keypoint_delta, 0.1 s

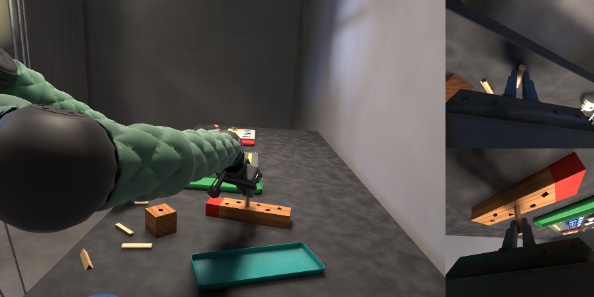R 85 351 874, 35 75 57, -85 0 52, 11. L -262 419 939, 35 93 4, -13 0 99, 12. Camera 437, 1 25 97, 100 -4 0

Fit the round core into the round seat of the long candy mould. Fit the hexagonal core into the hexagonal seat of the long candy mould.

R501511500490500505508500494 L500500500502500489499500512
